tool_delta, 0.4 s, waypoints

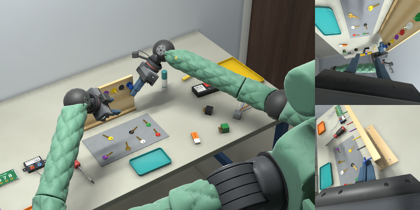R -128 1280 1672, -60 73 -32, -30 17 94, 1. L -184 1168 1448, 47 61 63, -48 -43 77, 44. Camera 2188, -2 63 78, 100 2 0

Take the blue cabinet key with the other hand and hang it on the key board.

R500505501500500500499 L500500500
